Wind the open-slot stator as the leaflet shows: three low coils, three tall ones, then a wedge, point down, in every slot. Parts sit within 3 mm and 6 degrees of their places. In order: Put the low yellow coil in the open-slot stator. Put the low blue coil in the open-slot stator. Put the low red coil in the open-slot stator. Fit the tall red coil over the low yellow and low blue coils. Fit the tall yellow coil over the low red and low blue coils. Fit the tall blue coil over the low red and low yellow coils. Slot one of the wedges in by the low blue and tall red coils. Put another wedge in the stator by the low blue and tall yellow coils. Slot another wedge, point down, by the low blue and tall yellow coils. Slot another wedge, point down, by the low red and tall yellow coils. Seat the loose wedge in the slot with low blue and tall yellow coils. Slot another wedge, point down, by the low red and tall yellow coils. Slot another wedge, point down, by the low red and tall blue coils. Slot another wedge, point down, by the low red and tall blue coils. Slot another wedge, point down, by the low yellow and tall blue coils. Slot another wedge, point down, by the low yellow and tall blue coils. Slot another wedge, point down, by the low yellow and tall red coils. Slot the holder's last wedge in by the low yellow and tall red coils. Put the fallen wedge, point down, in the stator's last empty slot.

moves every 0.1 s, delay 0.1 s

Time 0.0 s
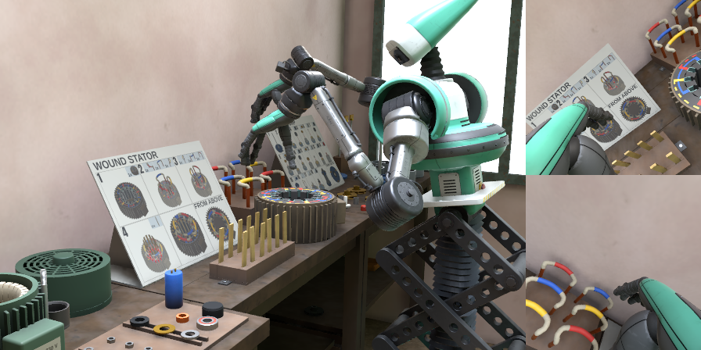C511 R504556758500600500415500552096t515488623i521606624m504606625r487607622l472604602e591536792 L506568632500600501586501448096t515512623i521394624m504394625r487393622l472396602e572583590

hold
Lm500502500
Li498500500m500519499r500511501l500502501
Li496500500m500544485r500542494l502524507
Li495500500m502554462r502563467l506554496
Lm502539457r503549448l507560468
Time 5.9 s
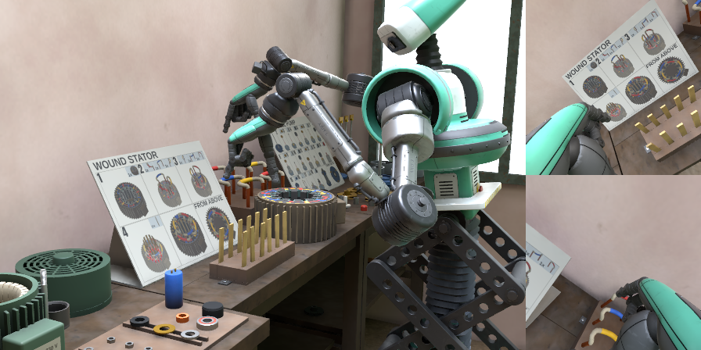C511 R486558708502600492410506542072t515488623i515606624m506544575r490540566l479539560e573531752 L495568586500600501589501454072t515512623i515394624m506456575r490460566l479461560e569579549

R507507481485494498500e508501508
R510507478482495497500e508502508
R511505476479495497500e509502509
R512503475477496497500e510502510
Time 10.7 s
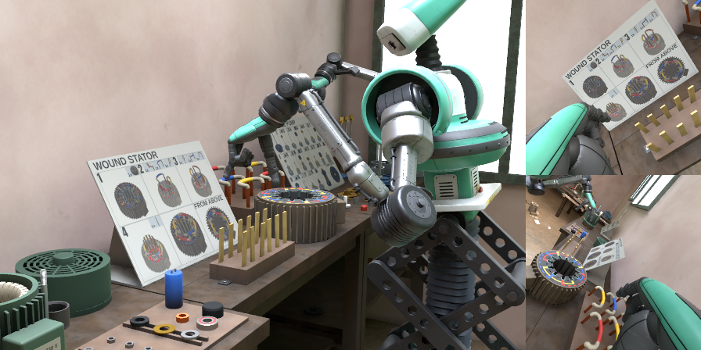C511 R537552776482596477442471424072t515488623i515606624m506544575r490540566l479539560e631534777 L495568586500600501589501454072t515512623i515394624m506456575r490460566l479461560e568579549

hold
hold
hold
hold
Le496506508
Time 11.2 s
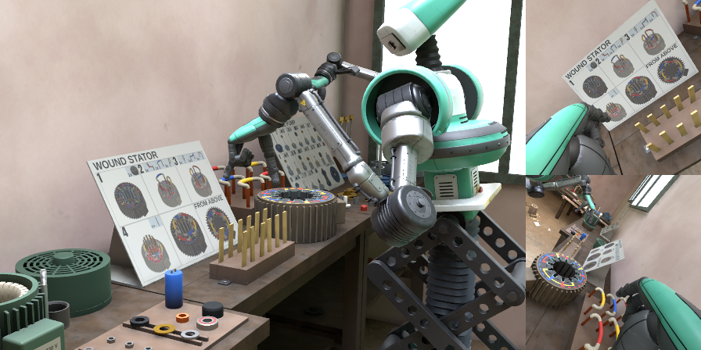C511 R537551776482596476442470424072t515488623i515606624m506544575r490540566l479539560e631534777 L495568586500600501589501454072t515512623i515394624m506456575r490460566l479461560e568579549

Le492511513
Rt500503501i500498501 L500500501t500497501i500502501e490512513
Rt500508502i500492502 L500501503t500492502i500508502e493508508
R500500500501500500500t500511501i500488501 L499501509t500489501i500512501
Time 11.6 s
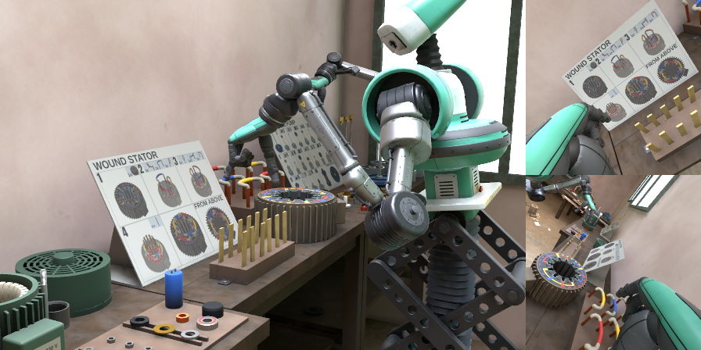C511 R537551776482596476442471424069t515489624i515604624m506544575r490540566l479539560e631534777 L495568587500600501589501454069t515511624i515396624m506456575r490460566l479461560e566583553

Rt500512500i500489500 L499501521t500488500i500511500
R501500500t500509498i500493498 L498504535t500491498i500507498
Rt500509493i500492490 L496505550499500499500t500491493i500508490
Rt500511485i500488482 L495507560t500489485i500512482
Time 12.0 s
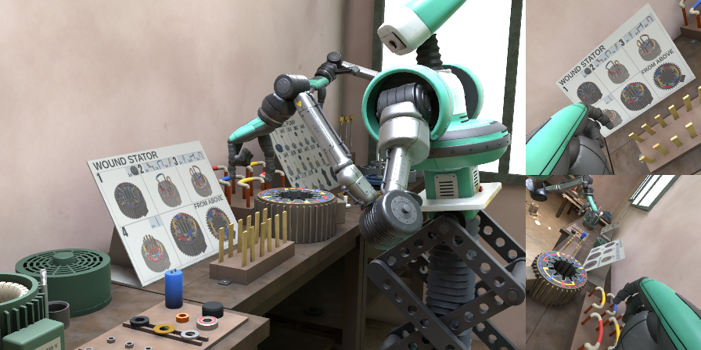C511 R537551776482596477442471424047t515504623i515589625m506544575r490540566l479539560e631533777 L494569597500600501589500454047t515496623i515411625m506456575r490460566l479461560e563583553

Rt501510485i501490485 L495507565t501490485i501510485
Rt501510489i501491492 L496507564t501490489i501509492
Rt501511495i501490498 L496505558t501488495i501510498
Rt501508498i501495499 L497505551501500500500t501492498i501505499
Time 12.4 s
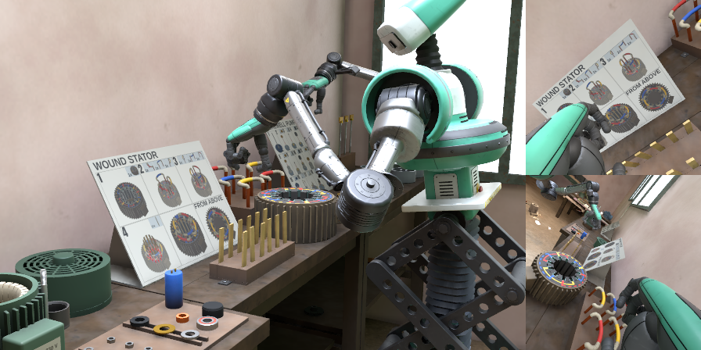C511 R537551776482596477442471424026t517518607i516574608m506544575r490540566l479539560e631534777 L492572623502600499589498454026t517482607i516426608m506456575r490460566l479461560e550572550

Rt500503500i501495500 L497504546t500497500i501505500
Ri501496500 L496504542501500500500i501504500
Ri500497500 L496504540i500503500
Rt501503500 L497505541501500500500t501497499
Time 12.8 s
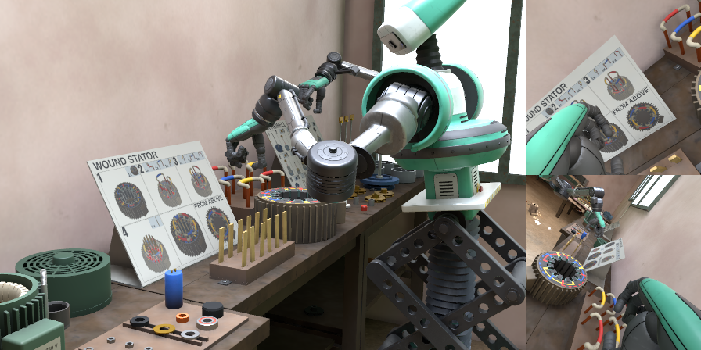C511 R537551776482596477442471424017t517523607i518567607m506544575r490540566l479539560e631533777 L491575641502600498589497454017t517477607i518433607m506456575r490460566l479461560e534559553

Rt501502499 L497506549t500499499
Rt500504498i500495498m500500498r500500499l500500499 L497507559500500499500t500496499i500505499m500500498r500500498l500500499
Rt500502500i500499500m500499500r499500500l501500500 L497507565t500498500i500501500m500501500r499500500l501500500
Rt500504499i501497499m500500499r500500499l500500499 L497507566t500496499i500503499m500500499r500500499l500500499
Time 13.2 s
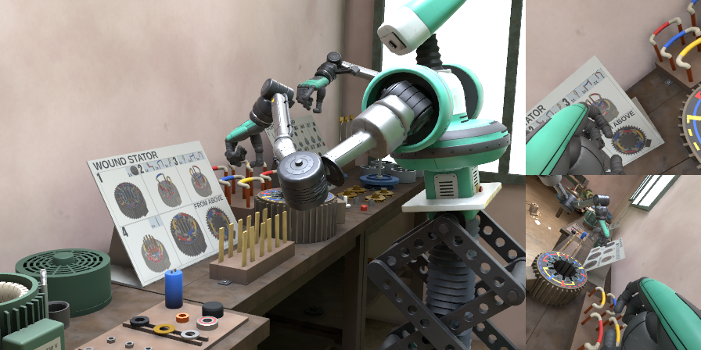C511 R537551776482596478442471424012t517527606i518565607m506544573r490540566l479539559e631533777 L489577662504600498589496454013t517474606i518435607m506456573r490460565l479461559e522568573

Rt500501501i500502501m500500501r500500501l500500501 L496507565500500500500t501499501i500498501m500500501r500500501l500500501
L496508565
Ri499502501 L496508565500500500500t500501501
Rt500499500 L496508565
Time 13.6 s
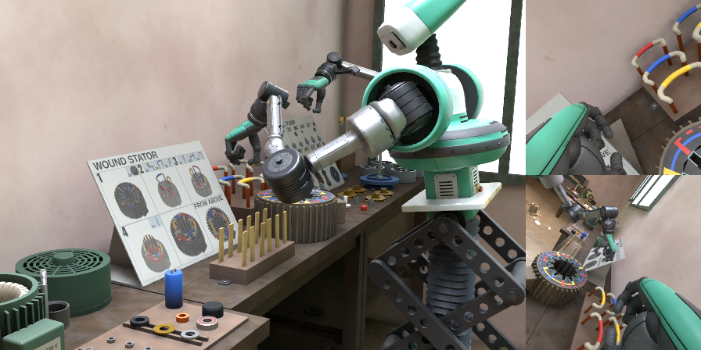C511 R537551776482596477442471424011t517528606i518566607m506543574r490540567l478539560e631533777 L487580689505600497589495454011t518472607i518434608m506457574r490460566l478461560e515571600

Rr500500499 L496508565500500500500
Rl500500499 L496508565
L497508562501500499500
L497510558e511482548
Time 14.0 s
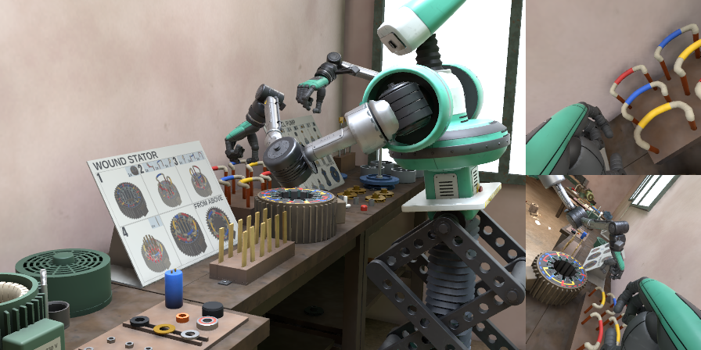C511 R537551776482596477442471424012t517528606i517566608m506543574r490540566l478539560e631533777 L486584716505600496589493454012t517472607i518434608m506457574r490460566l478461560e515567625

L497515545501500500500
L497518531
L498515516
L499507506
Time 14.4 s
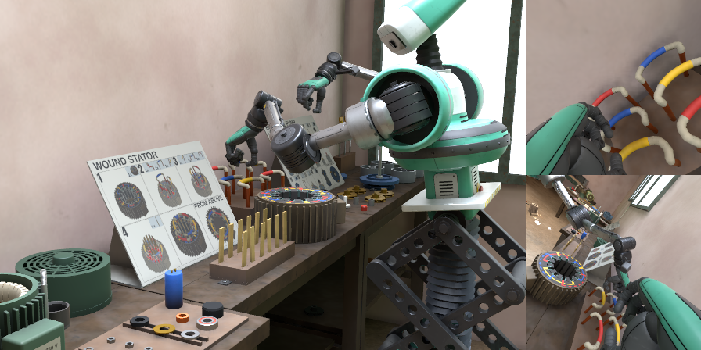C511 R537552776482596477442471424012t517528606i517566608m506543574r490540566l478539559e631533777 L485590733506600496589493454012t517472607i518434608m506457574r490460566l478461560e520561641

L499502501501500500500
hold
hold
hold
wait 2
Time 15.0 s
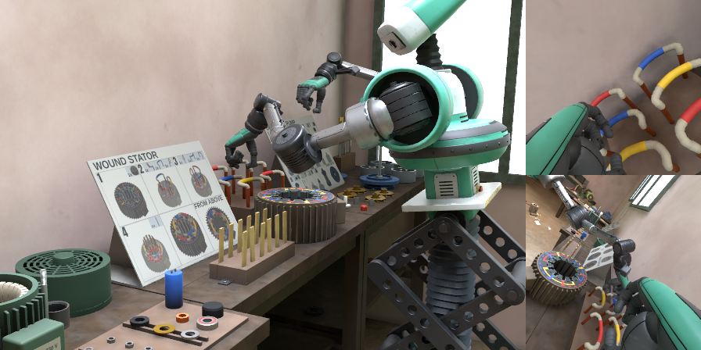C511 R537551776482596477442471424012t517528606i517566608m506543574r490540566l478539559e631533777 L484591734506600497589493454012t517472607i518434608m506457574r490460566l478461560e521561642

L500500499
R500499499
L500499499
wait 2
L500505499
L501512498
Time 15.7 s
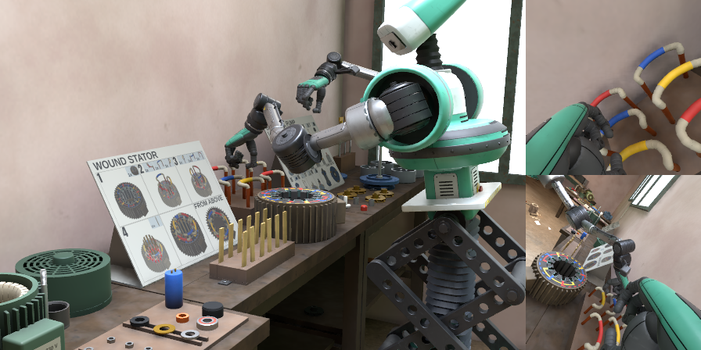C511 R537551776482596477442471424012t517528606i517566608m506543574r490540566l478539559e631533777 L484591733506600497589493454012t517472607i518434608m506457574r490460566l478461560e521561642

L501521497
L502525498
L501520499
L501512500t500497500i500503500
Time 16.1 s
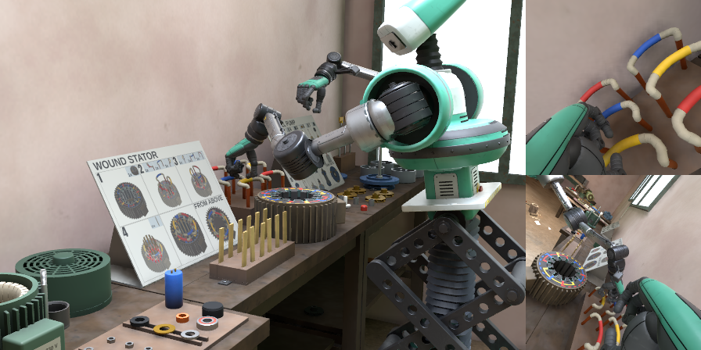C511 R537551776482596477442471424012t517528606i517566608m506543574r490540566l478539559e631533777 L485599732506600497589493454012t517472607i518434608m506457574r490460566l478461560e522565640

L500505500t500495500i500505500
Li500505500
L500500499i500505500
Lt500498500i501505500
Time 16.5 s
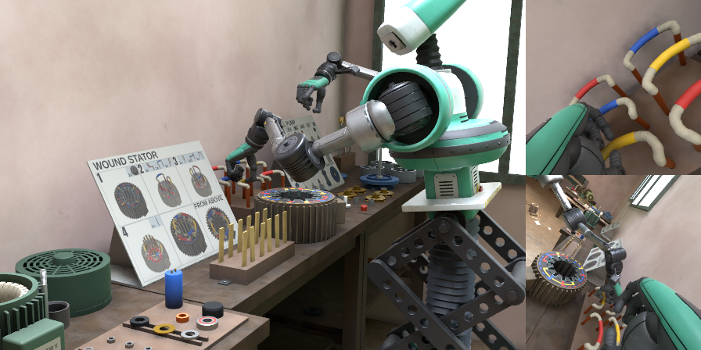C511 R537551776482596477442471424012t517528606i517566608m506543574r490540566l478539559e631533777 L485601732506600497589493454005t517468607i518438608m506457574r490460566l478461560e522566640

Li501506500
Lt500500499i501506500
Lt501495497i501506496m500500499r500500499l500500498
Lt501487493i502511492m500500497r500500497l501500497
